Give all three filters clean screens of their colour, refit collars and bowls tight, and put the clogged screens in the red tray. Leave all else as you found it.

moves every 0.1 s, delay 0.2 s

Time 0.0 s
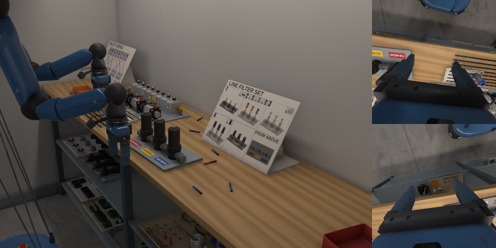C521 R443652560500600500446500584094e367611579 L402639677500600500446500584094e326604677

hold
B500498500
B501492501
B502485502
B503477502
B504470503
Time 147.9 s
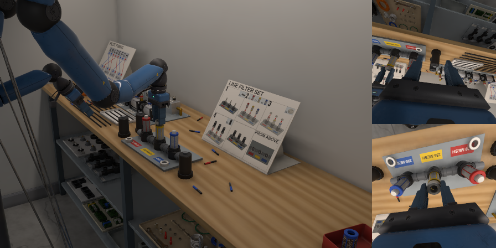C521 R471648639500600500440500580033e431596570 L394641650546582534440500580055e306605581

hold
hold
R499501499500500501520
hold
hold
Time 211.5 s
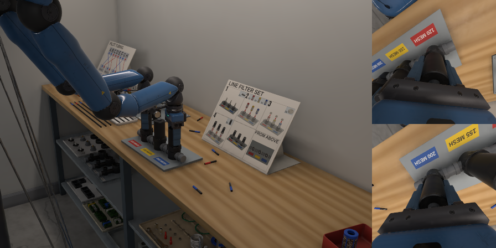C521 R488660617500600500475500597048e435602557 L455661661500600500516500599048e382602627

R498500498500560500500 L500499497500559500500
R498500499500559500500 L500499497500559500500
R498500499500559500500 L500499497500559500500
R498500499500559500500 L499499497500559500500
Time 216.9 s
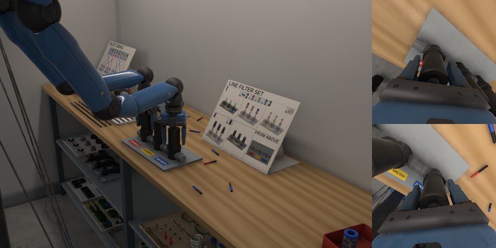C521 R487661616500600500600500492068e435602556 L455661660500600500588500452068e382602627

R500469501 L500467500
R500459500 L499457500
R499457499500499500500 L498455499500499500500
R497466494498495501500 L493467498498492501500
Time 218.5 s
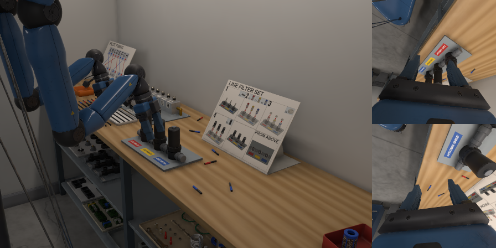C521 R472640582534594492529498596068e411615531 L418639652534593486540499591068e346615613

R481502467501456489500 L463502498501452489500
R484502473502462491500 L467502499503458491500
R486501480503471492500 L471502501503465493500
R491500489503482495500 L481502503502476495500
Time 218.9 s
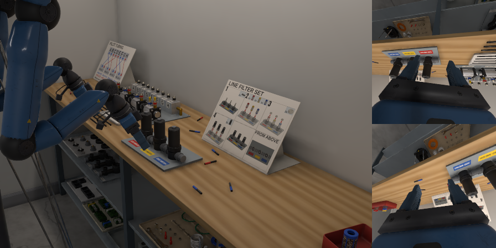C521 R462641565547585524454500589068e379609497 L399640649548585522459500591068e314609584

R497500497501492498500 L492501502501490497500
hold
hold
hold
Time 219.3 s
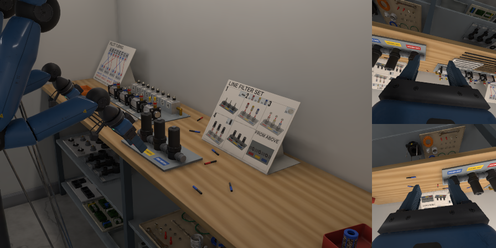C521 R460640562546582535440500580068e368605497 L394640650547582534440501580068e306605580

hold
hold
L499501500
R500500500
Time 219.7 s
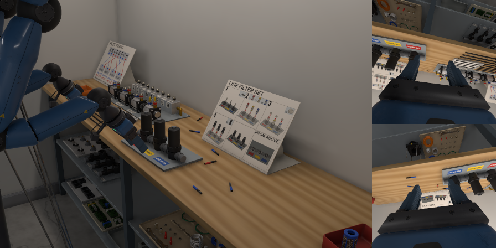C521 R460641562546582534440500580068e369605497 L394640650547582534441501580068e306605580

hold
R500500499
hold
hold
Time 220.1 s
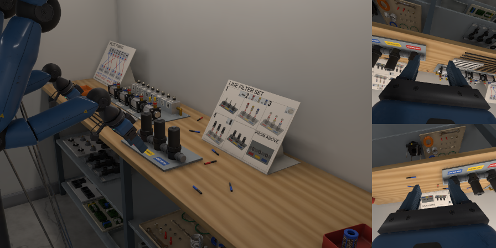C521 R460641562546582534440500580068e368605497 L394641650547582534441501580068e305605580

hold
L500500500
hold
hold
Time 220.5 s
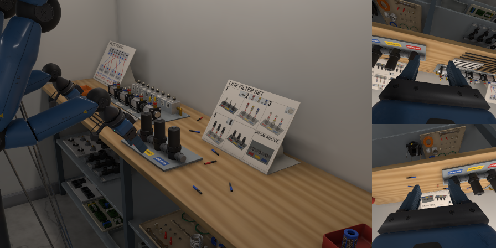C521 R460641561546582534440500580068e368605497 L394641650547582534441501580068e305605580

hold
hold
hold
hold
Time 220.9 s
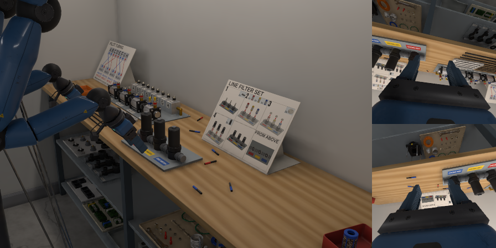C521 R460641562546582534440500580068e368605497 L394641650547582534441501580068e305605580

hold
hold
hold
hold
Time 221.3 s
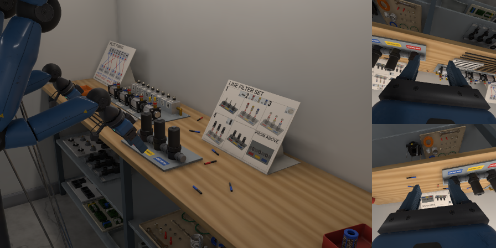C521 R460641562546582534440500580068e368605497 L394641650547582534441501580068e305605580

done
